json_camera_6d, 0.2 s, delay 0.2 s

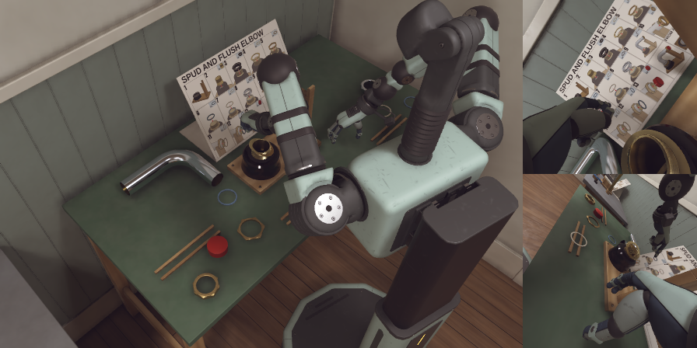R 262 -114 1537, 0 62 78, -98 14 -11, 68, tips 13 -1 104, 20 79 106, 5 79 105, -8 34 55. L -31 -127 1491, -19 49 85, 62 73 -29, 0, tips 27 -68 79, 24 -92 103, 5 -33 55, -8 -30 53. Base. Camera 2013, 0 -62 -79
{"right": {"position": [0.262, -0.114, 1.537], "rotation": [0.179, 0.769, -0.614, -0.984, 0.141, -0.110], "gripper": 0.068, "thumb": [0.013, -0.001, 0.104], "index": [0.020, 0.079, 0.106], "middle": [0.005, 0.079, 0.105], "ring": [-0.008, 0.034, 0.055]}, "left": {"position": [-0.031, -0.127, 1.491], "rotation": [0.760, -0.477, 0.442, 0.623, 0.728, -0.286], "gripper": 0.000, "thumb": [0.027, -0.068, 0.079], "index": [0.024, -0.092, 0.103], "middle": [0.005, -0.033, 0.055], "ring": [-0.008, -0.030, 0.053]}, "base": [0.000, 0.000, 0.000]}

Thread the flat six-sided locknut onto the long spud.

{"right": {"position": [0.262, -0.114, 1.537], "rotation": [0.179, 0.769, -0.613, -0.984, 0.142, -0.109], "gripper": 0.068, "thumb": [0.013, -0.001, 0.104], "index": [0.020, 0.078, 0.106], "middle": [0.005, 0.079, 0.105], "ring": [-0.008, 0.033, 0.055]}, "left": {"position": [-0.027, -0.111, 1.476], "rotation": [0.765, -0.477, 0.433, 0.637, 0.662, -0.395], "gripper": 0.000, "thumb": [0.027, -0.066, 0.079], "index": [0.024, -0.093, 0.102], "middle": [0.005, -0.034, 0.053], "ring": [-0.008, -0.032, 0.050]}, "base": [0.000, 0.000, 0.000]}
